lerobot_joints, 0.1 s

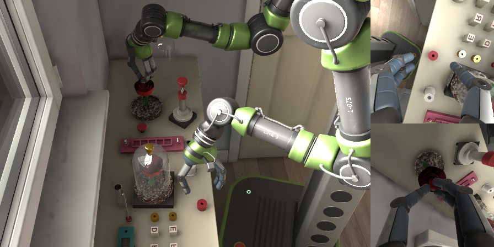R joints -19 13 95 -19 -78 -140, 570 -77 895, -5 9 -99, -93 35 8, 4, tips 0 -12 145, 12 9 146, -12 9 147. L joints -17 -30 123 -40 -76 -137, 291 260 832, -15 27 -95, 88 48 0, 71, tips 0 45 145, 12 -44 147, -12 -44 147. Torso joints 668. Base. Camera 181 893 1795, 16 -65 -74, -97 -24 -1
{"right_j1.pos": -18.7, "right_j2.pos": 13.1, "right_j3.pos": 94.9, "right_j4.pos": -19.4, "right_j5.pos": -78.2, "right_j6.pos": -140.1, "right_grip.pos": 3, "right_thumb_x.pos": 0.0, "right_thumb_y.pos": -11.5, "right_thumb_z.pos": 144.5, "right_index_x.pos": 11.5, "right_index_y.pos": 9.4, "right_index_z.pos": 145.9, "right_middle_x.pos": -11.5, "right_middle_y.pos": 9.4, "right_middle_z.pos": 146.7, "left_j1.pos": -17.1, "left_j2.pos": -30.1, "left_j3.pos": 122.8, "left_j4.pos": -40.1, "left_j5.pos": -75.6, "left_j6.pos": -136.5, "left_grip.pos": 57, "left_thumb_x.pos": 0.0, "left_thumb_y.pos": 44.8, "left_thumb_z.pos": 145.4, "left_index_x.pos": 11.5, "left_index_y.pos": -43.7, "left_index_z.pos": 146.7, "left_middle_x.pos": -11.5, "left_middle_y.pos": -43.6, "left_middle_z.pos": 146.8, "t1.pos": 668.3, "forward.pos": 0.0, "left.pos": 0.0, "turn_left.pos": 0.0}

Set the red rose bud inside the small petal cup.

{"right_j1.pos": -18.7, "right_j2.pos": 13.0, "right_j3.pos": 94.4, "right_j4.pos": -19.5, "right_j5.pos": -77.6, "right_j6.pos": -139.9, "right_grip.pos": 0, "right_thumb_x.pos": 0.0, "right_thumb_y.pos": -6.9, "right_thumb_z.pos": 142.6, "right_index_x.pos": 11.5, "right_index_y.pos": 6.4, "right_index_z.pos": 144.9, "right_middle_x.pos": -11.5, "right_middle_y.pos": 4.6, "right_middle_z.pos": 144.8, "left_j1.pos": -17.1, "left_j2.pos": -30.1, "left_j3.pos": 122.8, "left_j4.pos": -40.1, "left_j5.pos": -75.6, "left_j6.pos": -136.5, "left_grip.pos": 57, "left_thumb_x.pos": 0.0, "left_thumb_y.pos": 44.6, "left_thumb_z.pos": 145.4, "left_index_x.pos": 11.5, "left_index_y.pos": -44.1, "left_index_z.pos": 146.7, "left_middle_x.pos": -11.5, "left_middle_y.pos": -44.0, "left_middle_z.pos": 146.8, "t1.pos": 668.3, "forward.pos": 0.0, "left.pos": 0.0, "turn_left.pos": 0.0}
